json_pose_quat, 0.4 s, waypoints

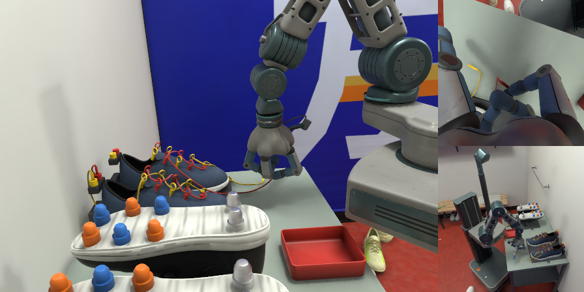R 381 121 47, 5 -10 -99, -38 92 -11, 83, tips 0 -126 136, 7 0 130, 0 -24 98, -8 0 130. Base. Camera -122 708 433, 72 -60 -34, -66 -75 -7
{"arm": {"position": [0.381, 0.121, 0.047], "rotation": [0.013, -0.197, 0.979, -0.056], "gripper": 0.083, "thumb": [0.000, -0.126, 0.136], "index": [0.007, 0.000, 0.130], "middle": [0.000, -0.024, 0.098], "ring": [-0.008, 0.000, 0.130]}, "base": [0.000, 0.000, 0.000]}

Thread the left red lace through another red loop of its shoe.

{"arm": {"position": [0.379, 0.126, -0.001], "rotation": [0.011, -0.194, 0.979, -0.061], "index": [0.002, 0.000, 0.124], "ring": [-0.001, 0.000, 0.124]}}
